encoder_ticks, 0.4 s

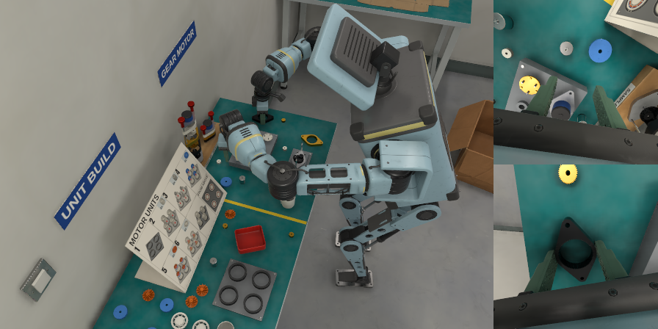R joints 101 46 -87 97 78 -83 45, 519 -257 16, 0 -1 -100, -10 99 -1, 56. L joints 112 12 -87 68 86 -90 -31, 591 58 103, 0 0 -100, 100 5 0, 54. Torso joints 407. Base. Camera 364 1060 1395, 11 -60 -79, -99 -13 -4
3193,2575,1054,3148,2934,1105,2559,56,3324,2190,1053,2824,3021,1024,1691,54,407,0,0,2048

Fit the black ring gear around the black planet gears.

3225,2586,1077,3172,2962,1061,2566,51,3324,2191,1053,2825,3021,1024,1692,54,407,0,0,2048
